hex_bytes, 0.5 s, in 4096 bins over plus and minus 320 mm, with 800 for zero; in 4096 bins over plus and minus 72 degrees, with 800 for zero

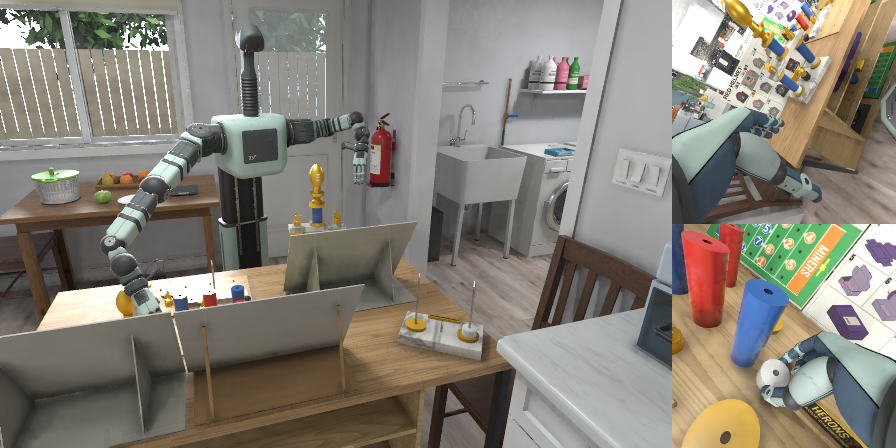R -489 701 1075, 32 93 18, 47 0 -88, 19, tips 13 16 104, 14 60 105, 5 37 60, -8 34 53. L 94 459 1820, 1 100 0, 10 0 99, 81, tips 13 10 103, 18 -89 104, 3 -90 105, -11 -90 102. Base. Camera 1507, 0 34 94, 100 -1 0

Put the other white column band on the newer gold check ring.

85880B64679B7FC900F297FB8098027FC7F88008008017E58008007EC8027FF7FF800800800000800800800800800800800800800800800800800800800
